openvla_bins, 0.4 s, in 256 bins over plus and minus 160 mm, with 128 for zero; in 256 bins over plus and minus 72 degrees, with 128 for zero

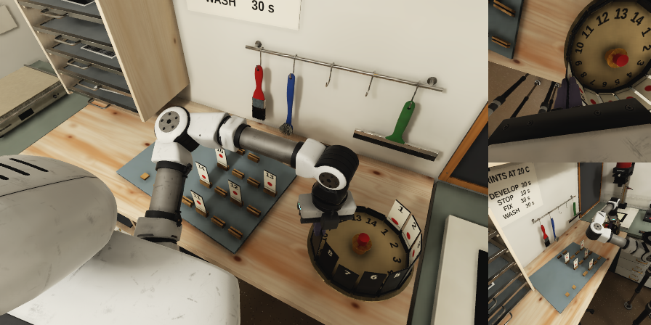R 178 159 720, 5 67 74, 100 -8 1, 2. Base. Camera 844, -5 -67 -74

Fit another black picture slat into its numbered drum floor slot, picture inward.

128 133 134 128 128 128 0 128 128 128
